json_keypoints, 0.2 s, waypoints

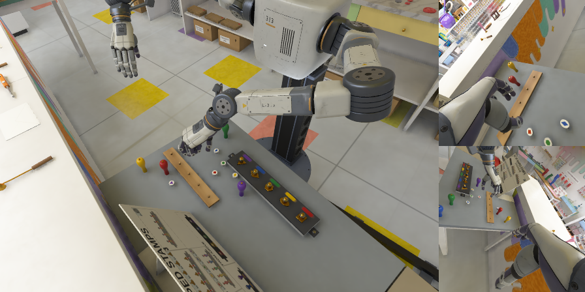R 540 -319 1113, 0 0 -100, 65 76 0, 96, tips 15 -12 123, 21 106 124, 4 106 125, -13 107 122, -28 104 102. L 585 48 975, -1 0 -100, -80 60 1, 46, tips 15 -16 125, 23 -79 126, 6 -76 125, -10 -41 65, -22 -39 59. Base. Camera 885 500 1638, -42 -48 -77, -71 70 -5
{"right": {"points": [540.2, -318.9, 1232.9, 502.7, -363.4, 1112.9, 577.6, -274.8, 1112.8], "thumb": [15.0, -12.0, 123.1], "index": [21.1, 105.7, 124.2], "middle": [4.0, 106.3, 125.3], "ring": [-12.5, 106.7, 121.6], "little": [-28.1, 104.4, 102.2]}, "left": {"points": [585.8, 47.5, 1095.0, 558.4, 67.4, 975.3, 611.6, 27.9, 974.8], "thumb": [15.3, -16.0, 124.9], "index": [23.4, -78.5, 125.9], "middle": [6.0, -76.0, 125.5], "ring": [-10.0, -40.7, 65.5], "little": [-21.7, -39.4, 59.3]}, "base": [0.0, 0.0, 0.000]}

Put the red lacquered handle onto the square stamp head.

{"right": {"points": [540.2, -319.1, 1232.9, 502.7, -363.4, 1112.9, 577.6, -274.8, 1112.9], "ring": [-12.6, 106.7, 121.6]}, "left": {"points": [631.1, 10.2, 1095.0, 605.9, 28.9, 975.0, 656.7, -8.8, 975.1], "thumb": [15.3, -16.0, 123.9], "index": [23.4, -75.6, 124.8], "middle": [6.0, -75.0, 125.5], "ring": [-10.1, -40.7, 65.1], "little": [-21.2, -39.2, 59.5]}, "base": [0.0, 0.2, 0.000]}
